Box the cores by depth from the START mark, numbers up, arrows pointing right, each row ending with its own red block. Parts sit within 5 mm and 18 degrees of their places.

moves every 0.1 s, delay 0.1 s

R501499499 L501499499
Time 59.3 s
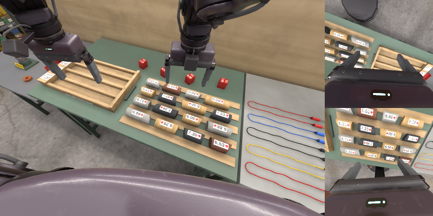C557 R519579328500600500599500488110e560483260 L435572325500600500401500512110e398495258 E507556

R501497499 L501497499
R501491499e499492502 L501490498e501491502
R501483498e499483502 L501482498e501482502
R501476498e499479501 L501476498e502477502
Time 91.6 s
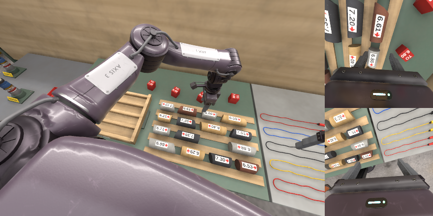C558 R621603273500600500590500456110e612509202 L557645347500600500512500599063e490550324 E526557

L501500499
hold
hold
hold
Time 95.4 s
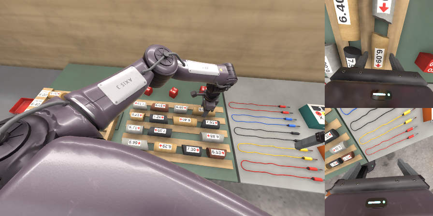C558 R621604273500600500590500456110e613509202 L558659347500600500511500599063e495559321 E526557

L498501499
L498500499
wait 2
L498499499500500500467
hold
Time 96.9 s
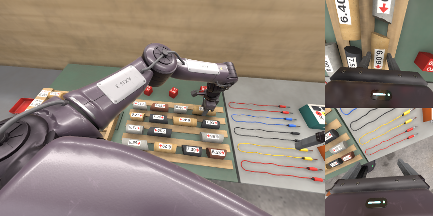C558 R621604273500600500590500456110e612509201 L558656346500600500512500599047e494558321 E526557

L489455500
L481467501e481477512
L469482503
L459493504
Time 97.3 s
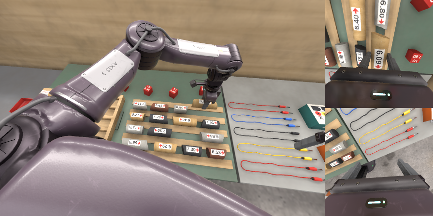C558 R621604273500600500590500456110e613509202 L553640347500600500512500599047e486548326 E526557

L451498505
L447498506
L445498505
L445498505e452495506
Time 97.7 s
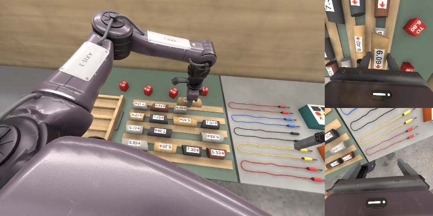C558 R621604273500600500590500456110e613509201 L532640350500600500512500599047e466545334 E526557

L446498505e455494502
L446498505e455497499
L446497506e454498496
L446498506e457498493
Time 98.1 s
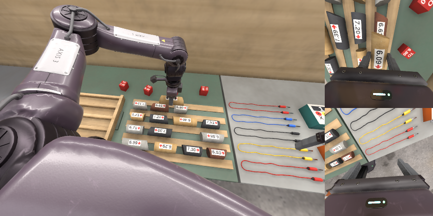C558 R621604273500600500590500456110e613509201 L508639352500600500512500599047e444543335 E526557

L446499506e458499490
L446498505e459500487
L446498505e460499484
L447498505
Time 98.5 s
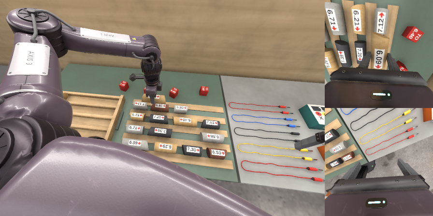C558 R621604273500600500590500456110e613509201 L485639355500600500512500599047e423542330 E526557

L447498505
L447498506
L446498506
L447498506
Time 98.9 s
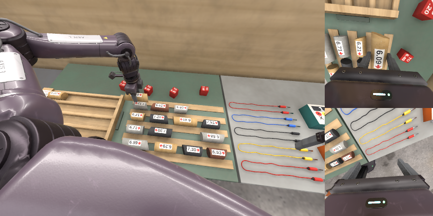C558 R621603273500600500590500456110e614509202 L461639358500600500512500599047e406544320 E526557

L447498505
L448498505
L448498505
L448498506
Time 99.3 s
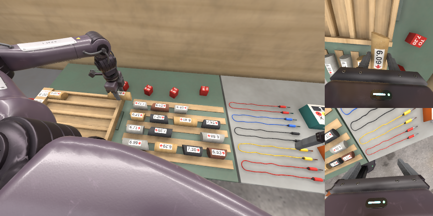C558 R621603273500600500590500456110e614509202 L438640361500600500512500599047e393548308 E526557

L447497506
L447497505
L448498504
L448498505
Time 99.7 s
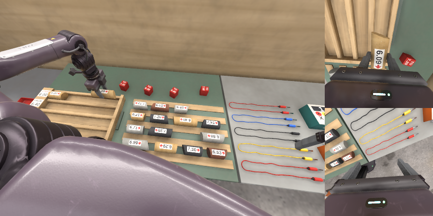C558 R621603273500600500590500456110e614509202 L414639364500600500512500599047e387551299 E526557

L448498506
L448497506
L448497505
L449497505
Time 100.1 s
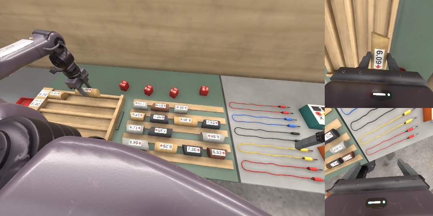C558 R621603273500600500590500456110e614509202 L391640366501600500512500599047e385553295 E526557

L450497505
L452498505
L460499504
L470500503
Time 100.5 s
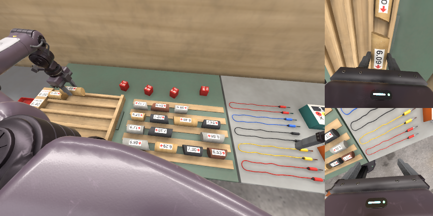C558 R622603273500600500590500456110e614509202 L369640369501600500512500599047e387552299 E526557

L483500501
L492499499
hold
L500497498
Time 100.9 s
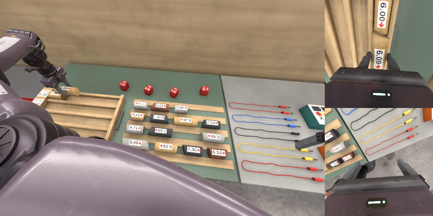C558 R622603273500600500590500456110e614509202 L361641370500600500512500599047e390552304 E526557

hold
hold
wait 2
L502497498
L504497497
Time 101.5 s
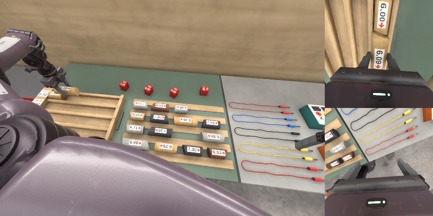C558 R622603273500600500590500456110e614509202 L362641370500600500512500599047e390552304 E526557

L504496497
hold
hold
hold
L501504499
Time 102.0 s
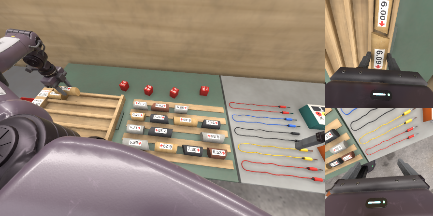C558 R622603273500600500590500456110e614509202 L362641370500600500512500599047e390552303 E526557

L502510500
L501515500
L501517499
L500517498
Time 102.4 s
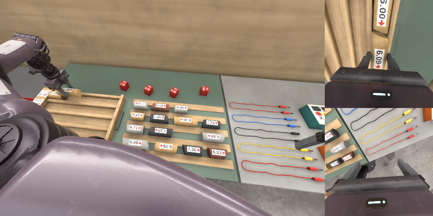C558 R622603273500600500590500456110e614509202 L363646370500600500512500599047e391553305 E526557

L500515498
L499511498
L499508498
L499504499
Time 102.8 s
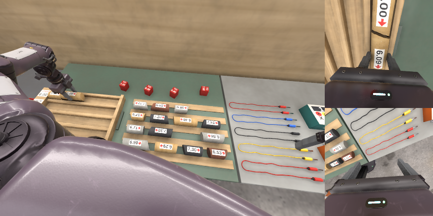C558 R622603273500600500590500456110e614509202 L362654370500600500512500599047e393555307 E526557

L499501499
L500499499
L500499498
hold
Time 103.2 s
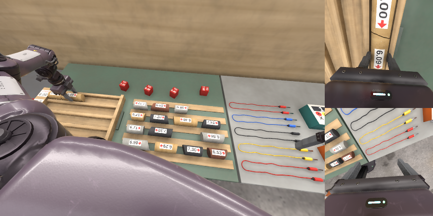C558 R622603273500600500590500456110e614509202 L362656370500600500512500599047e394556308 E526557

hold
hold
L500499498500499500516
hold
L500499498500500500500
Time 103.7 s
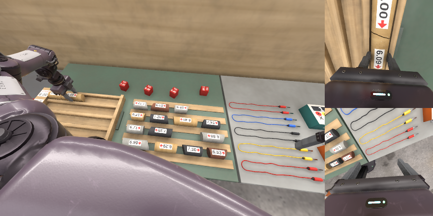C558 R621603273500600500590500456110e614509202 L361656370500600500511500599047e394556309 E526557

hold
hold
hold
L501495499
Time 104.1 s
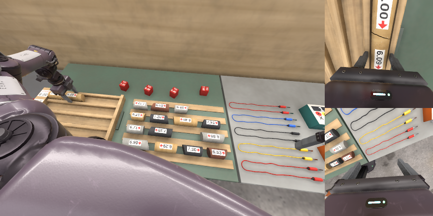C558 R621603273500600500590500456110e614509202 L361656370500600500511500599063e394556309 E526557

L501488499
L502478498
L503466497
L509467495
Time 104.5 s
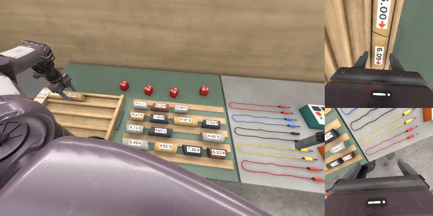C558 R621603273500600500590500456110e614509202 L362650370500600500511500599063e392554307 E526557

L518479493
L528491490
L539497487
L547498484
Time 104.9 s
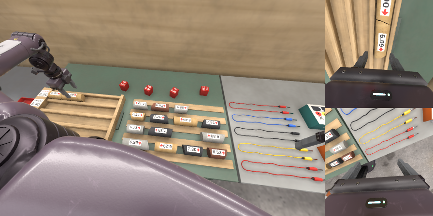C558 R622603273500600500590500456110e614509202 L371642367500600500511500599063e387552299 E526557

L551498482
L552499482
L552499482
L552499483e500503498
